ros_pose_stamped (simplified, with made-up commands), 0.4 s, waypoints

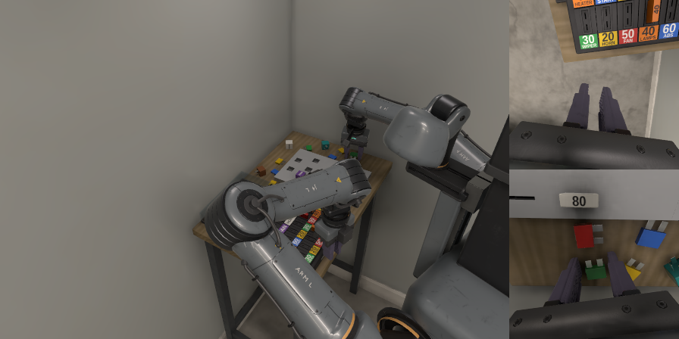R 660 -442 16, 5 -10 -99, 87 50 0, 40. L 340 21 122, 0 0 -100, 0 -100 0, 19. Base. Camera -74 531 948, 63 -44 -64, -61 -79 -7
right_pose: {position: {x: 0.6597, y: -0.4422, z: 0.0159}, orientation: {x: 0.500, y: 0.864, z: -0.029, w: 0.046}}
right_gripper: {position: 0.0397}
left_pose: {position: {x: 0.3403, y: 0.0206, z: 0.1223}, orientation: {x: 1.000, y: 0.000, z: -0.002, w: 0.001}}
left_gripper: {position: 0.0187}
base: {forward: 0.0000, left: 0.0000, turn_left: 0.000}

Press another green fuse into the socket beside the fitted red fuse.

right_pose: {position: {x: 0.6597, y: -0.4429, z: 0.0150}, orientation: {x: 0.500, y: 0.864, z: -0.028, w: 0.047}}
right_gripper: {position: 0.0237}
left_pose: {position: {x: 0.3404, y: 0.0205, z: 0.1223}, orientation: {x: 1.000, y: 0.000, z: -0.002, w: 0.001}}
base: {forward: 0.0000, left: -0.0001, turn_left: 0.000}
